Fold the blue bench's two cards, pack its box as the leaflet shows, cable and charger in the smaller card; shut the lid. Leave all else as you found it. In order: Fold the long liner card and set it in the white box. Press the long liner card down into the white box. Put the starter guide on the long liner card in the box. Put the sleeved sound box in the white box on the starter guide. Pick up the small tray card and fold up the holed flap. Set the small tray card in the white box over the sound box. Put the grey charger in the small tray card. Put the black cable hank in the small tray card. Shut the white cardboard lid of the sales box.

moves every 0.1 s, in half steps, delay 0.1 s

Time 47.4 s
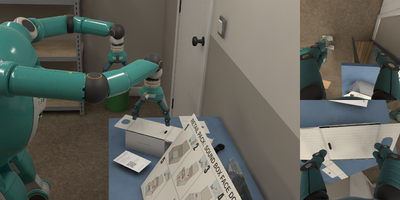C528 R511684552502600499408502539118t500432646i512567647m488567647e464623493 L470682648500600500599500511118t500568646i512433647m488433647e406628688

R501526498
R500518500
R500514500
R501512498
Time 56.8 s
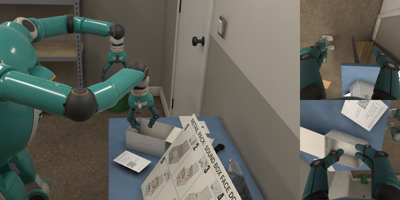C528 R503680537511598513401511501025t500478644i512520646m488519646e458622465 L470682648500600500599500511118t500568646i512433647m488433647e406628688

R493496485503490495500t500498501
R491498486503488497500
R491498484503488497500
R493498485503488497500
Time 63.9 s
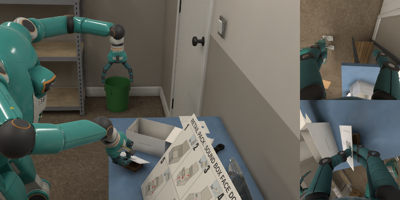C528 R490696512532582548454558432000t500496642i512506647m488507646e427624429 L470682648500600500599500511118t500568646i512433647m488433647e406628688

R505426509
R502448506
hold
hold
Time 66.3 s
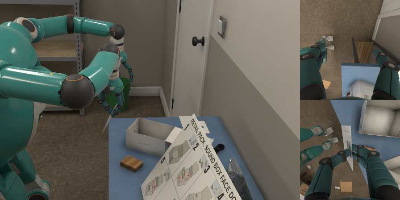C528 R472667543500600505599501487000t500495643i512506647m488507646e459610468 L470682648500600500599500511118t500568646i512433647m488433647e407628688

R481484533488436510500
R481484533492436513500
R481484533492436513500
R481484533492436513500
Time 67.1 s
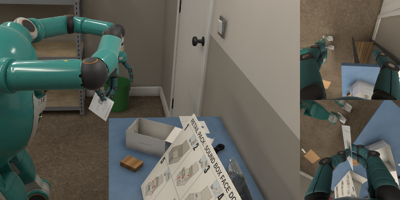C528 R464660557486598483566522572000t500495643i512506646m488507646e464604494 L470682648500600500599500511118t500568646i512433647m488433647e406628688

R495498506499488503500e500496513
R500498500
Rt500513494i500480488m500481489
R500500500500500500500
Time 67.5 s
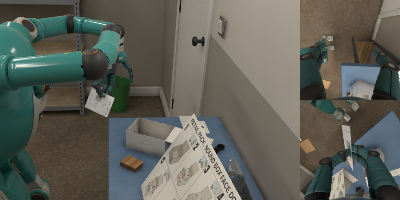C528 R463660559486597481558524578000t500495643i512506646m488507646e464604496 L470682648500600500599500511118t500568646i512433647m488433647e407628688

B504497503
B511491508
B520484514
B527478520
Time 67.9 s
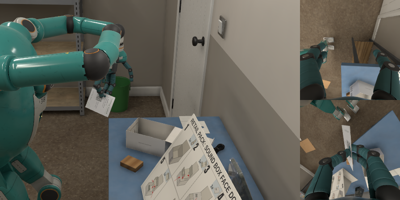C528 R465659559486597480557524579000t500495643i512506646m488507646e470604495 L471682648500600500599500513118t500568646i512433647m488433647e408628686

B533474524
B538470527
B542468530
B543467531
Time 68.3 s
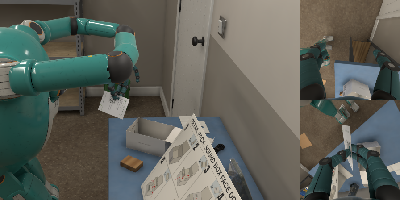C528 R481660556488597479551524583000t500495643i512506646m488507646e491604493 L480682645500600500598500520118t500568646i512433647m488433647e415628678

B543466531
Rt500512495i500479488 B542467531
B538470528
B533475524
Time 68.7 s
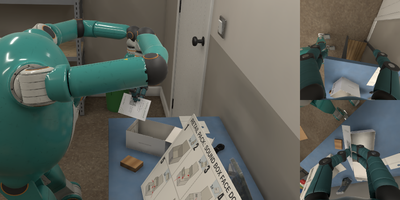C528 R501660553489597478543524587000t500494644i512505646m488507646e516604492 L491682643500600500596500529118t500568646i512433647m488433647e423628670

B527479520
B520484515
B512490509
hold
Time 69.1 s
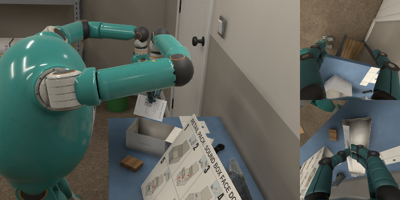C528 R513660554490597478538524589000t500494644i512505646m488506646e529604493 L498682642500600500594500534118t500568646i512433647m488433647e427628666

hold
R496506502 B500500500
R498546500
R502584500
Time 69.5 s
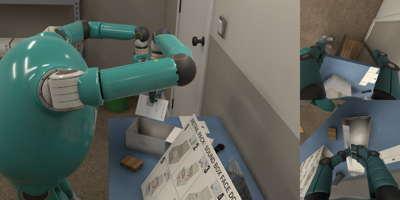C528 R512661554491597478538524590000t500494644i512505646m488506646e529606493 L498682642500600500594500535118t500568646i512433647m488433647e427628666

R500566500
hold
hold
hold
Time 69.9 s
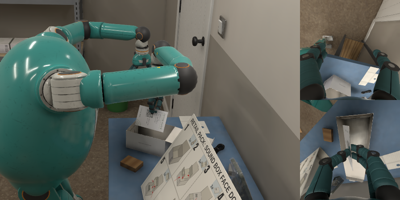C528 R512672554491597478537524589000t500494644i512505646m488506646e530611493 L498682642500600500594500535118t500568646i512433647m488433647e427628666

R498540494
R494576492
R489588491
R492576493
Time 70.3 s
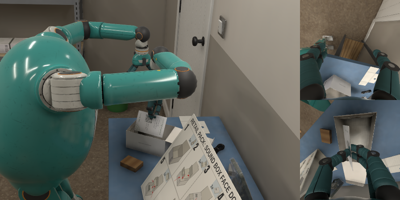C528 R511682553491597477537525589000t500494644i512505646m488506646e530618493 L498682642500600500594500535118t500568646i512433647m488433647e427628666

R494558494
R498538498t500509496i500484491m500485492
R500518500t500503499i500494498m500495498
R500508500t500499500i500501500m500501500
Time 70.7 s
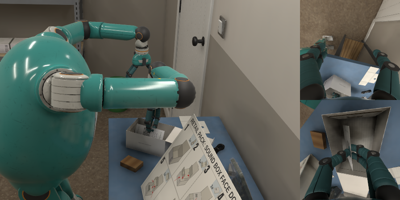C528 R510693552491597477537524589000t500494644i512505646m488507646e530623493 L498682642500600500594500535118t500568646i512433647m488433647e427628666

Rt500498500i500502500m500502500
Rt500497500i500503499m500503499
Rt500497500i500503499m500503499
hold
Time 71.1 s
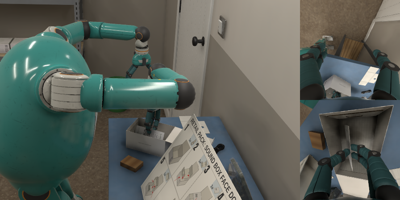C528 R510694552491597477537524590001t500491644i512508647m488509646e530623493 L498682642500600500594500535118t500568646i512433647m488433647e427628666

Ri500503500
Rt500495501i500506500m500505501
R500498500t500489501i500511500m500510501
R500496502
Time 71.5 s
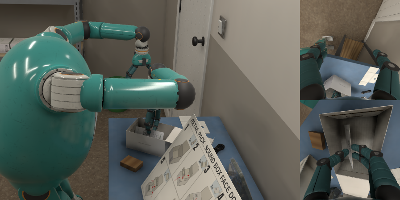C528 R510694552491597477537524590009t500487645i512513646m488513646e530623493 L498682642500600500594500535118t500568646i512433647m488433647e427628666

R500494504
R502492504t500497500
R502490504
R502488502
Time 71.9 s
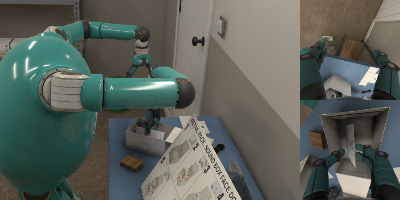C528 R511692552491597478537524590025t500479645i512521646m488521647e530622493 L498682642500600500594500535118t500568646i512433647m488433647e427628666

R500484504
R502474504
R502452504
R502436504
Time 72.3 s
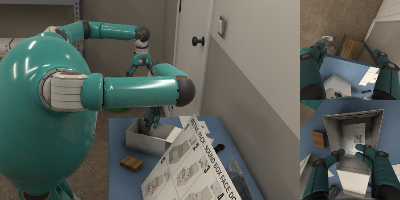C528 R511688553491597477537524590026t500478645i512521646m488521647e530619494 L498682642500600500594500535118t500568646i512433647m488433647e427628666

R500454502
R500484502
hold
hold
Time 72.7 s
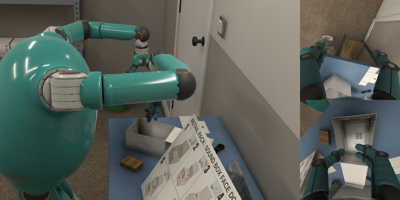C528 R511680554491597478537524590026t500478645i512521646m488521647e530616494 L498682642500600500594500535118t500568646i512433647m488433647e427628666

R534488468505512492500t500495500i500504500m500505500
R570476433513526485500t500493500i500507500m500507500e516468401
R585470416517532483500
R583470419515532483500
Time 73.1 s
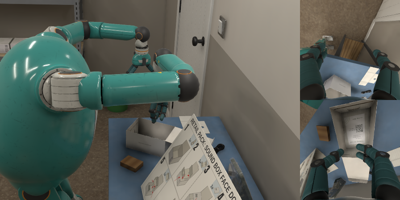C528 R521677545496599484550516585035t500473645i512525646m488526647e532611477 L498682642500600500594500535118t500568646i512433647m488433647e427628666

R581472423515532481500
R581472423515532481500
R581472421513530483500
R581472421513530483500
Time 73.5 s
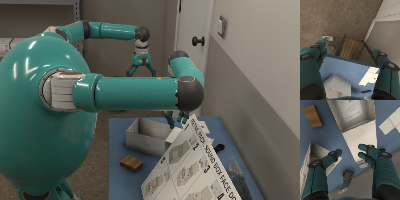C528 R539670528507600496569498572039t500471645i512528646m488528647e529607453 L498682642500600500594500535118t500568646i512433647m488433647e427628666

R581472423515530481500
R581472425515532481500
R581472423515532481500e461482430
R579472423515530481500
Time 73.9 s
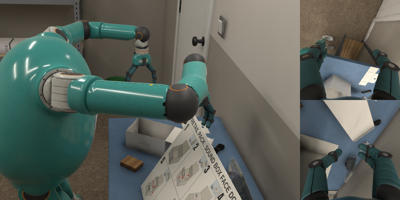C528 R556664511520598503583481553040t500471645i512528646m488528647e521604436 L498682642500600500594500535118t500568646i512433647m488433647e427628666

R581470421515530481500
R581476423515530483500
R583472425515532481500
R576474429513530483500
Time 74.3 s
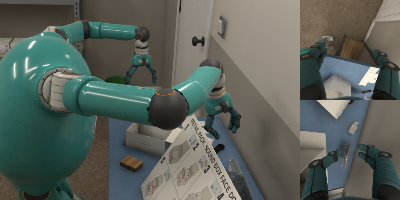C528 R574658494534594508589465530040t500471645i512528646m488528647e514602426 L498682642500600500594500535118t500568646i512433647m488433647e427628666

R547482455509518489500
R517494483
hold
hold
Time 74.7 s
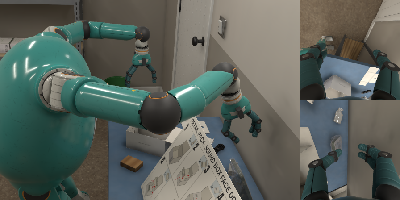C528 R583655486541591509589458518040t500471645i512528646m488528647e512602423 L498682642500600500594500535118t500568646i512433647m488433647e427628666

hold
hold
B497498500
B488491501
B478483502
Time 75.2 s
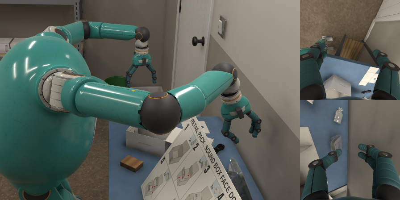C528 R582656486541591508589458518040t500471645i512528646m488528647e510602421 L498682642500600500594500535118t500568646i512433647m488433647e426628664

B471477502
B472478502
B480484501
B491493501
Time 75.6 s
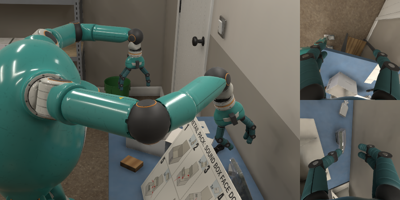C528 R574655473541591509589458519040t500471645i512528646m488528647e503602410 L488681629500600501594499535118t500568646i512433647m488433647e417628652

R505502510498500500500
hold
hold
hold
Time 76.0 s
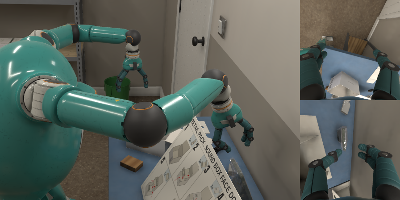C528 R574655474541591508589458519040t500471645i512528646m488528647e503602410 L488682629500600500594500535118t500568646i512433647m488433647e417628652

hold
hold
R502508502
R502548500
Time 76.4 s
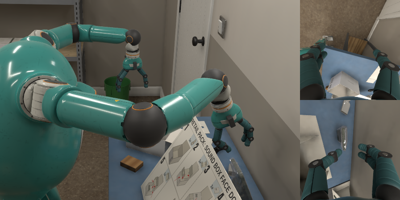C528 R574655473541591509589458519040t500471645i512528646m488528647e503602410 L488682629500600500594500535118t500568646i512433647m488433647e417628651

R504586498
R502570498
hold
R500500500
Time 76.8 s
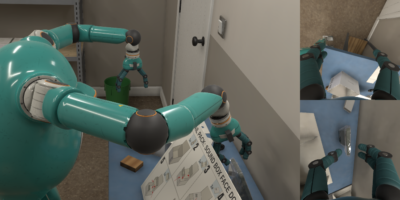C528 R574668473541591508589458519040t500471645i512528646m488528647e504606410 L488682628500600500594500535118t500568646i512433647m488433647e417628651

hold
R500504502500502500500
R500522508500506500500
R503540512500512500500
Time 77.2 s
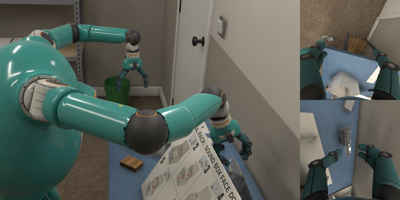C528 R574669473542591508589458518040t500471645i512528646m488528647e505607410 L488682628500600500594500535118t500568646i512433647m488433647e417628651

R513550511
R520548507t500504500i500496500m500496500
R518542503m500495500
R514530501t500504500i500496500
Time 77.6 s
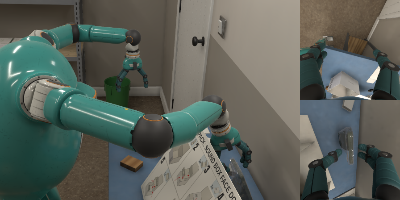C528 R577679475542591506590458514036t500473645i512527646m488526647e508612414 L488682628500600500594500535118t500568646i512433647m488433647e417628651

R510520501502500500500t500505499i500496499m500496499
R506514502t500501500i500498500m500499500
R504508502500500500500t500505499i500496500m500495499
Rt500499501i500500501m500500501
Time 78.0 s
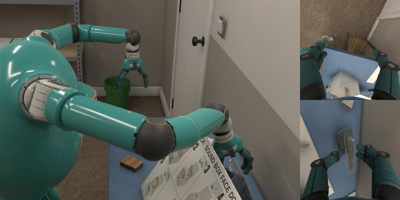C528 R579683475542591507590458514029t500477645i512523646m488523646e509614415 L488682628500600500594500535118t500568646i512433647m488433647e417628651

hold
Rt500502501i500497501m500497501
Rt500505500i500495500m500494500
Ri500494500
Rt500505500i500494500m500494500
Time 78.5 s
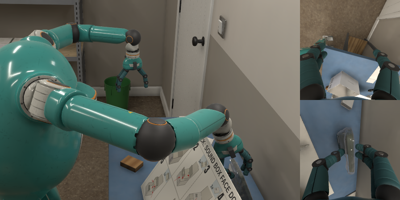C528 R579683475542591506590458514021t500481645i512519647m488518647e509614415 L488682628500600500594500535118t500568646i512433647m488433647e417628651

Rt500505500i500494500m500494500
Rt500499500i500494500m500494500
Rt500501499i500499499m500498499
Rt500510496i500493497m500492497
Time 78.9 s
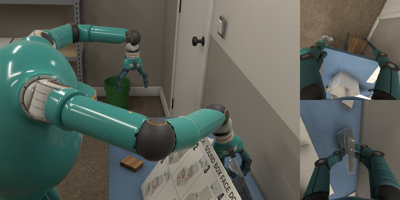C528 R579683475542591506590458514015t500482646i512514647m488514648e509614415 L488682628500600500594500535118t500568646i512433647m488433647e417628651

Rt500520492i500488495m500487494
Rt500525488i500483492m500482491
hold
Rt500522489i500482492m500481491
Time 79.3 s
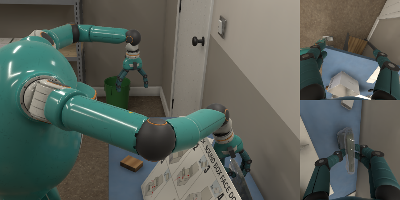C528 R579683475542591506590458514011t500485645i512513646m488513647e509614415 L488682628500600500594500535118t500568646i512433647m488433647e417628651

hold
hold
Re500486502
Re502472506
Re503464510
